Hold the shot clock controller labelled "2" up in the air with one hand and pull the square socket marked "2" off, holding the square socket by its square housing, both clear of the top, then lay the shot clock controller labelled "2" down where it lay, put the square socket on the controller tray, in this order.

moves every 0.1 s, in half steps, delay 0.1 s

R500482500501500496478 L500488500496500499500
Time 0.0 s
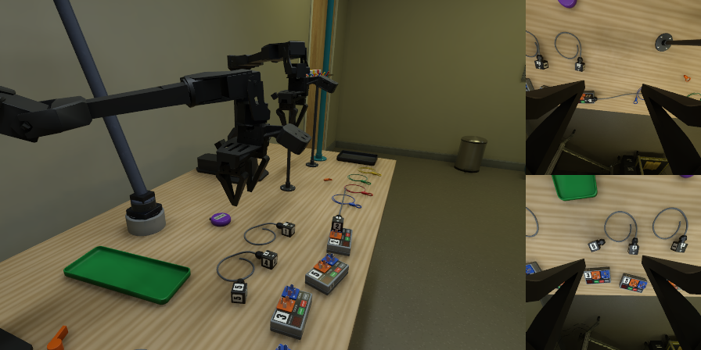C521 R492563382498600499539501592066 L522549458499600501539499592066

R499476501503494494500 L504492496497494497500
R493468501504484496500 L510500490497486497500
R484456504504468496500 L518510479497472497500
R476440507506454494500 L528520469499462496500
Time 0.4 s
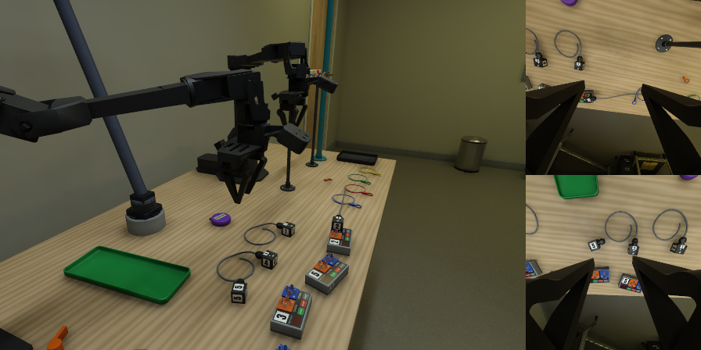C521 R492563381498600499534502594044 L522549457499600501535499594066

R466420512506438491500 L542532454499446493500
R459402516508424489500 L555544442499428493500
R453392516510416490500 L563556430499414490500
R451390516510412490500 L569562424499406490500
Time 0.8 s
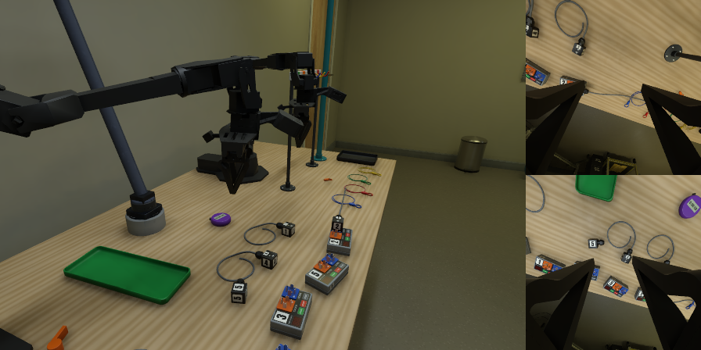C521 R488557383498600499499501600044 L528557450501600503503497600066

R451388513508412491500 L571564422499406490500
R449388512508412491500 L573564420499406490500
R448390510508412491500 L574566419500404492500
R448392510510412490500 L574566419501402490500
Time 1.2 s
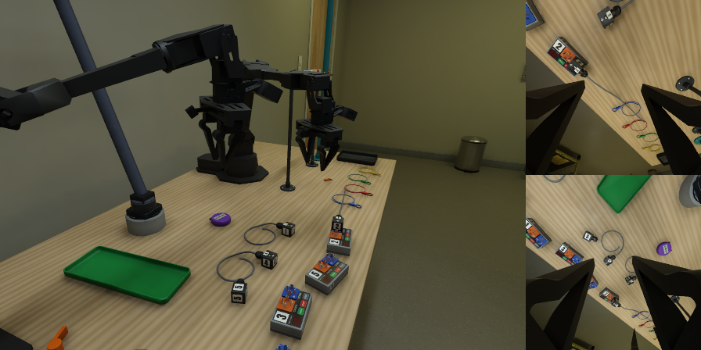C521 R480544385498600501444498583044 L540570437502600506444496583066

R449398509510418490500 L571568424500406492500
R453406507508426491500 L569570430500412492500
R460416506508438491500 L558572444499428493500
R468430505507452493500 L544578461499450493500
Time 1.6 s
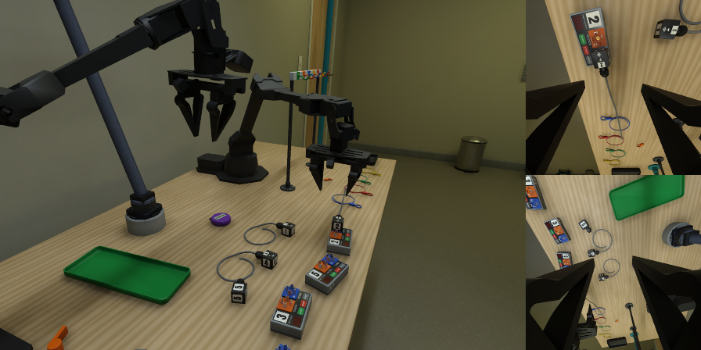C521 R474534387499600503416498555044 L549582426502600509413497549066

R476452504506468494500 L528568477497472494500
R486472503503482497500 L518550487
L511528494
L508512500
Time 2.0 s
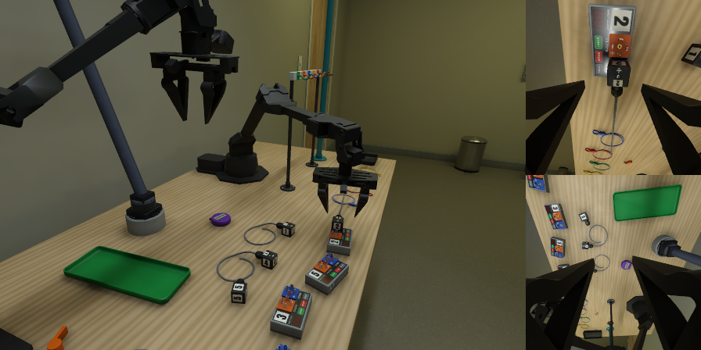C521 R471527387500600504408498539044 L552594422502599510406499533066

L507500501499498499500
hold
hold
L507496501
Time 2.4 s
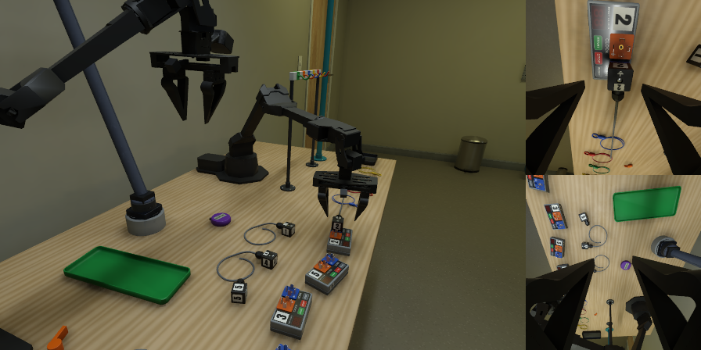C521 R471527387500600504408498539044 L553596423502599510406499533066

L508504500499496501500
L511516500
L513526501497496503500
L513526498496496501500
L510528499
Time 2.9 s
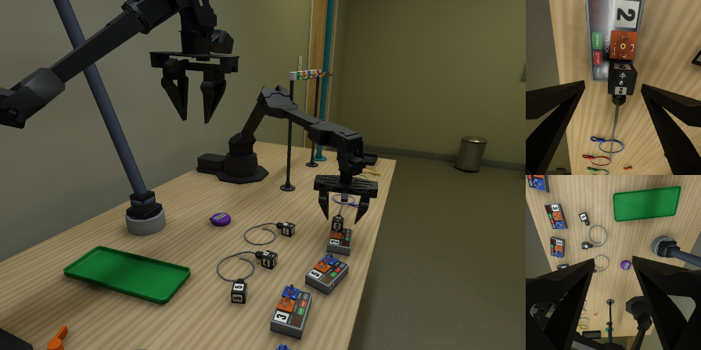C521 R471527387500600504408498539044 L553599423501599511405497532066

L509528503
L509526503
L506524503
L506522503
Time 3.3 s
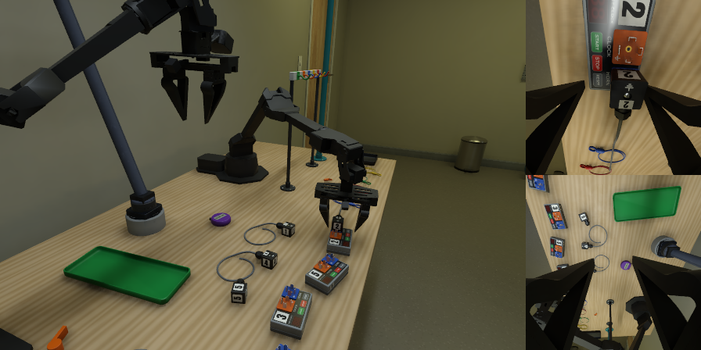C521 R471527387500600504408498539044 L554605423500599510405497532066

L504516501
hold
hold
hold
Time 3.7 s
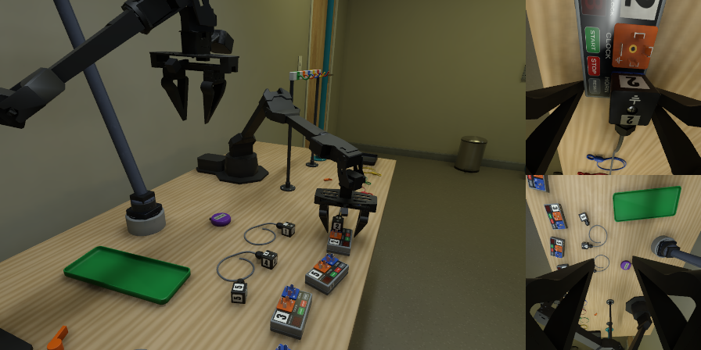C521 R471527387500600504408498539044 L554609423500600510405497531066

L504492499499498499488
hold
hold
hold
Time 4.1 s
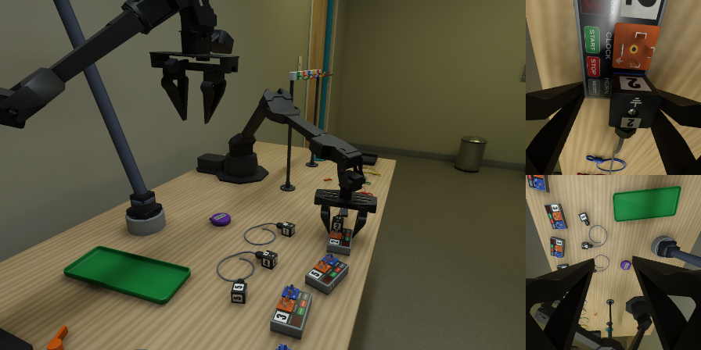C521 R471527387500600504408498539044 L554609423500599510405497531055

hold
L503484497
L503474494
L501456490
L500436483496500499500
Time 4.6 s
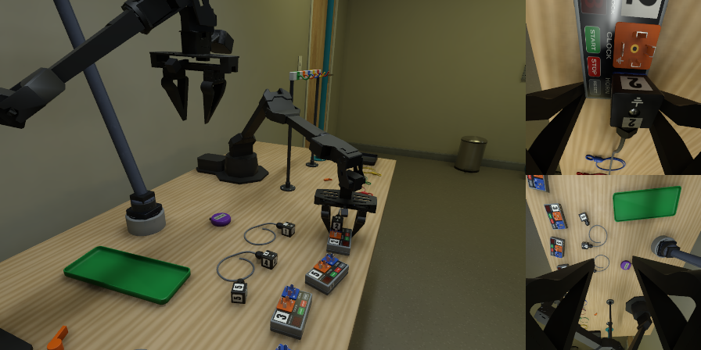C521 R471527387500600504408498539044 L554608424499599511405496531055

L498420476494502497500
L496412473
L494414475
L494426477494502497490
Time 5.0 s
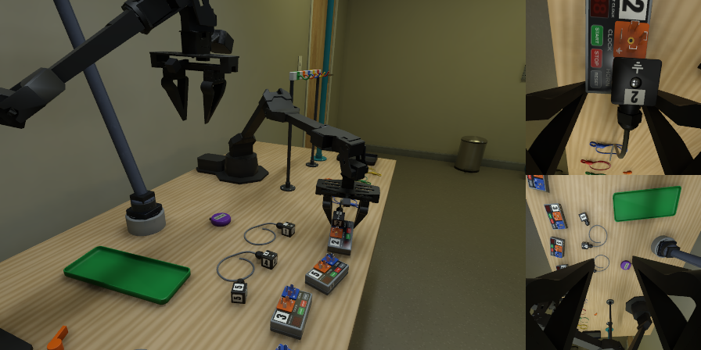C521 R471527387500600504408498539044 L554600422499599511405496531055

L497446483494502497490
L498462487496500499490
L497466492
L493460493493500499500
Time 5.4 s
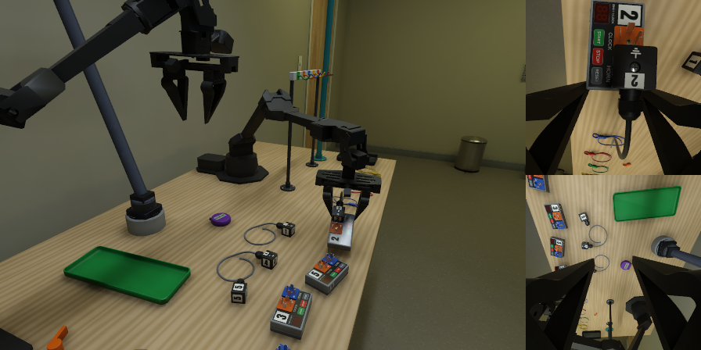C521 R471527387500600504408498539044 L553594420499599511405496531054

L483440492490500499500
L469412489486498500500
L446388481477498503500
L422376468466498506500
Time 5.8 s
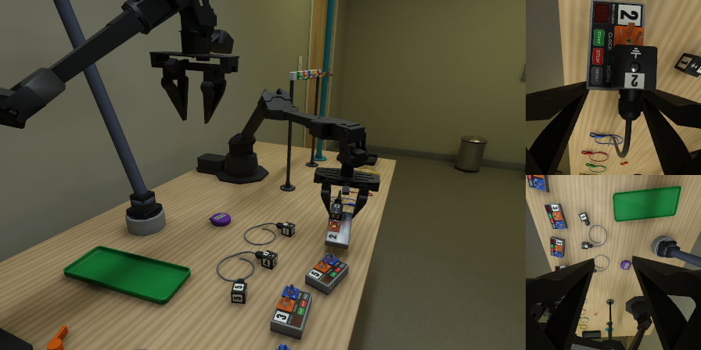C521 R471527387500600504408498539044 L551592420497599510405494530054

L399388454455500509500
L382408440445502510500
L371422432439502513500
L366430428438502515500
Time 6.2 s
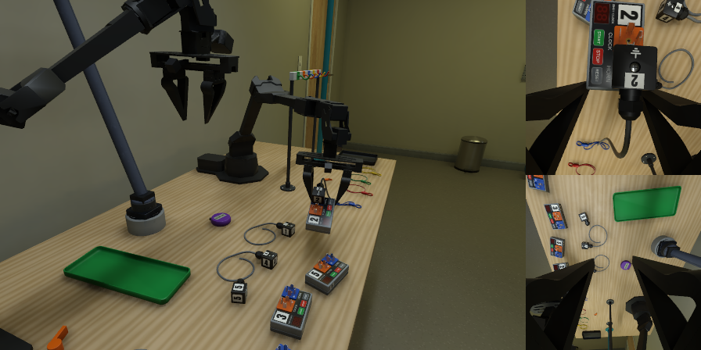C521 R471527387500600504408498539044 L536581414491599490405494531054

L366432428438500515500
L368430429436500516500
L368428429432500518500
L369426430429502518500
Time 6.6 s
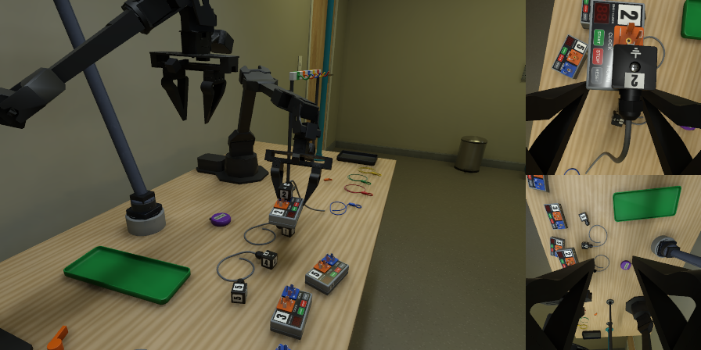C521 R471527387500600504408498539044 L515577403482591462406495533054

L375426433427500520500
L382426437425500522500
R497494500 L391424440427498523500
R496504499 L398424444428496525500
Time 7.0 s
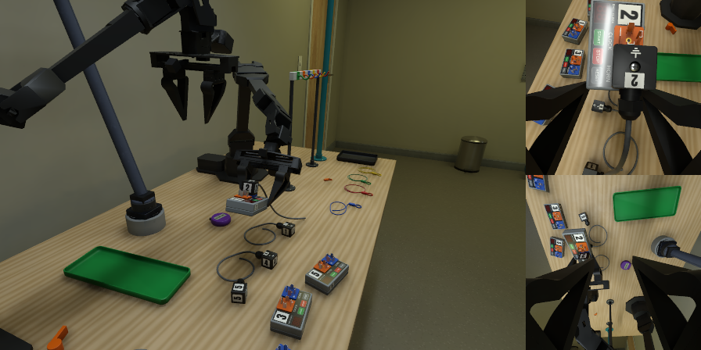C521 R471527387500600504408498539044 L493572391470566431408498538054

R494516497501498496500 L402424448431494525500
R491520494 L405424451434494527500
R489516492504498490500 L415428455442494527500
R489516492504498490500 L435442464455494526500
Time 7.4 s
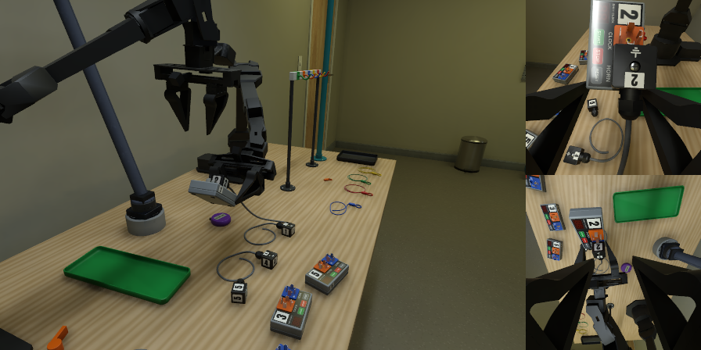C521 R471534387499600503408498538044 L477564383464534413408503539054

R490508493 L457466475470494521500
R491498494
R491486494504500493500
L499482499
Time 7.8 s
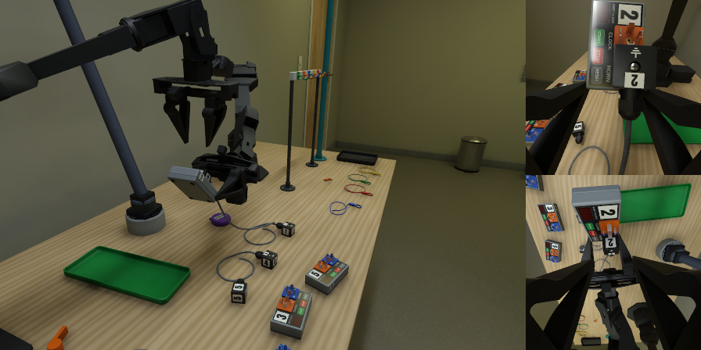C521 R471538387500600503408499538044 L472562380464521409407501537054

hold
hold
R494488500501498493500
R496500501500498492500
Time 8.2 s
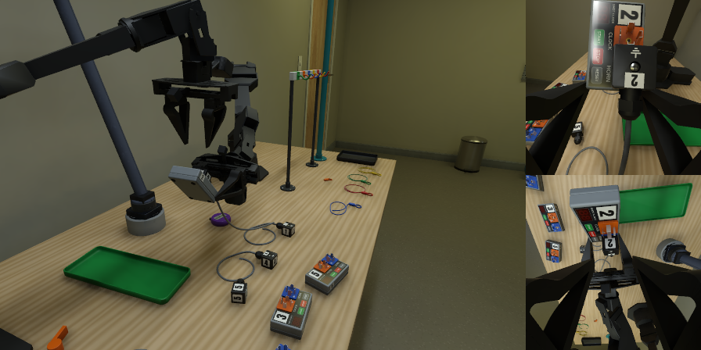C521 R471538387501600503408500538044 L472562380464521409407500537054

R499516504499496490500
R501524504497496489500
R501524501
R500522500500498492500
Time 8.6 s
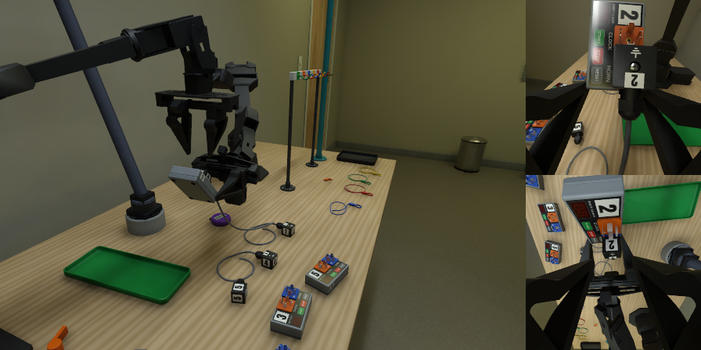C521 R472545388503600499407503537044 L472562380464521409407500537054

R496518499
R496514499
R494512500
R496506499
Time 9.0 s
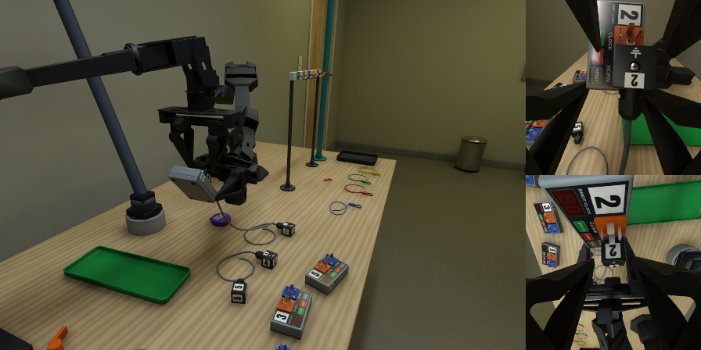C521 R472552388504600498407504536044 L472562380464521409407500537054

R494496497
R494486497
hold
hold
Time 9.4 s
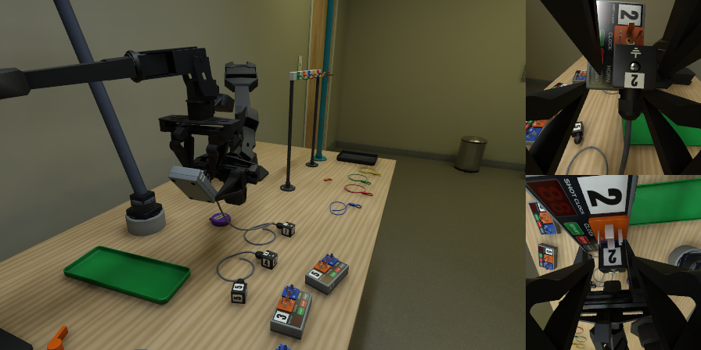C521 R472555388504600498407504536044 L472562380464521409407500537054

R496476499504500496460
R496476499504500496460
R496476499504500496460
hold
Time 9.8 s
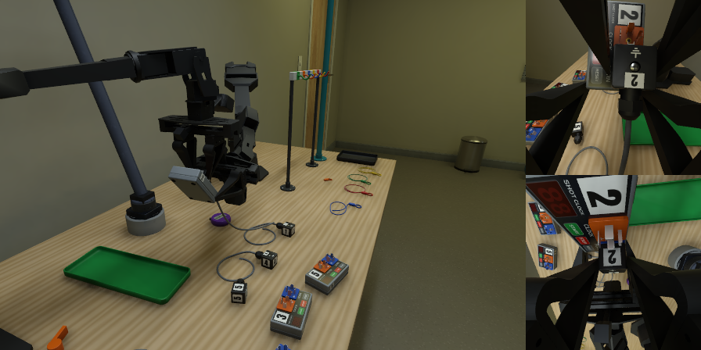C521 R472555388504600498407504536028 L472562380464521409407500537054

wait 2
R496474501506500494500 L497486500
R494470506507498493500 L494512503503500500500
R490462513510494490500 L490542504510500501500
R489450520514494486500 L485568507516500498500
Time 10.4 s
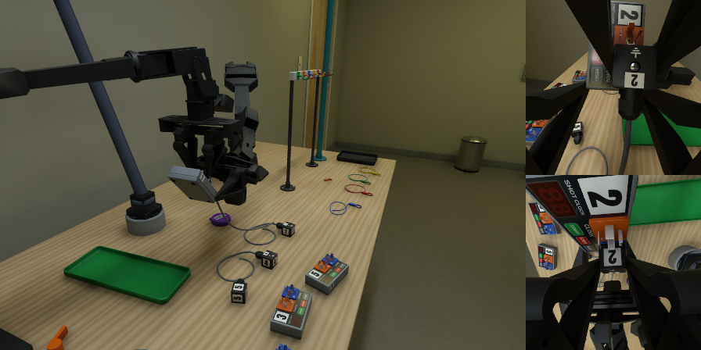C521 R472555388504600498407504536027 L472562380464521409407500536054

R487438524517492483500 L479590510520502497500
R486428528518492481500 L477600512523502497500
R483422531521492481500 L472610512524504496500
R483418531521492481500 L470610513524504496500
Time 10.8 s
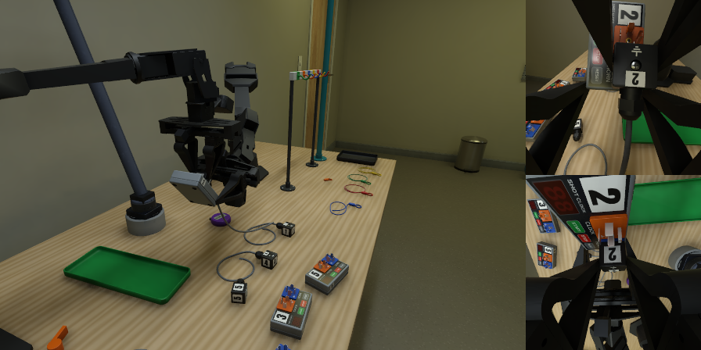C521 R472556388504600498406505535027 L472564380465522409407498536054

R482414533522492480500 L470618513525506494500
R482412533 L469620514
R482410533 L472620514525506494500
hold
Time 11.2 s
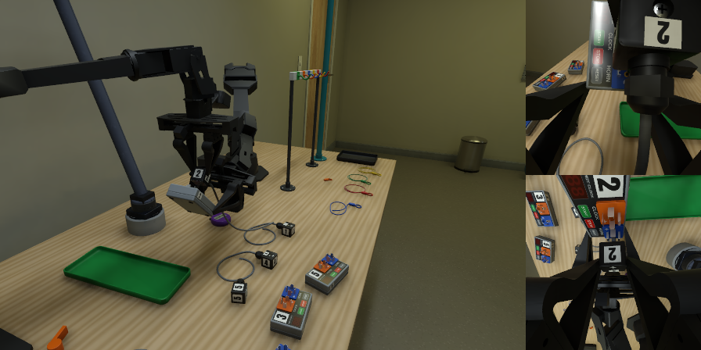C521 R471552392508600503406506532027 L470575381464530412407496537054

R497456503510500490500 L497500500501500499500
L501488499
hold
hold
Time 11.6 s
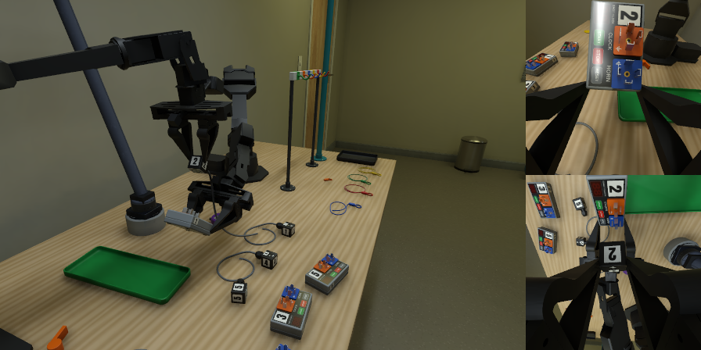C521 R470548393510599505405508532027 L469581382464535414407496537054

R489478494513500493500 L513486504503500497500
R480490489517500491500 L526486511511500494500
R467510482523498491500 L553484521524500490500
R457526475525496491500 L578474526530500484500
R449540472530496493500 L598456529534500477500
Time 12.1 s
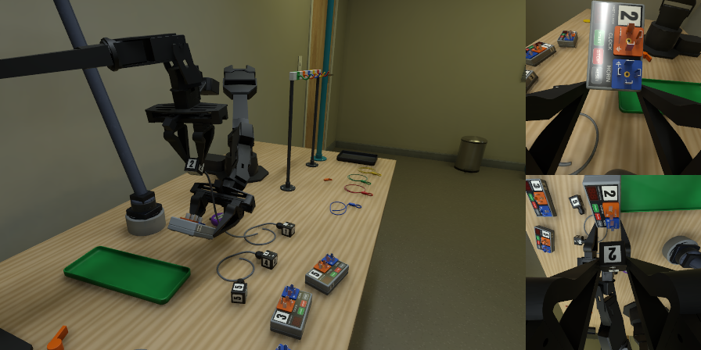C521 R468550392512599510405508532027 L470585385463543418408492537054

R440550467535496493500 L609448532537502471500
R432560464538494493500 L616452539541504467500
R425570460541494493500 L626456546546506464500
R420578458542494491500 L640456551552504464500
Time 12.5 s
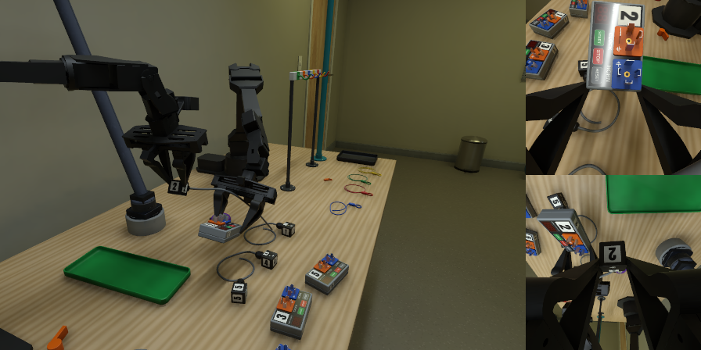C521 R459560387513596526405505529027 L484587391468566433407489534054

R418584458544494493500 L652456557553502466500
R418586458547494493500 L656466561553500468500
R419586460545496494500 L656478564552500473500
R426586461542498494500 L652478562548500477500
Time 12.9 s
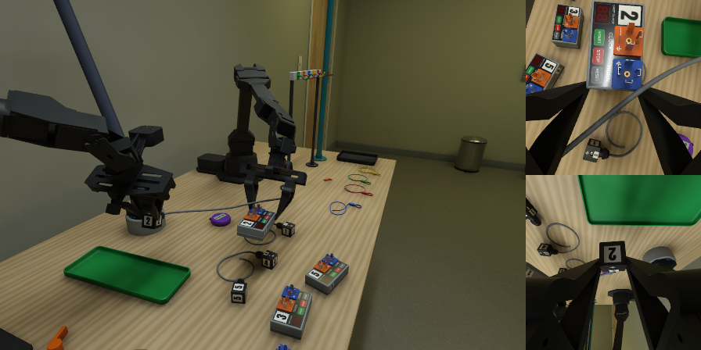C521 R444577379513586550403502522027 L508584401481590462406494533054

R439586468537502497500 L648476561544500478500
R456582476528504500500 L643476560541500481500
R476566485518508501500 L642478558539500480500
R490550493 L638482557538500481500
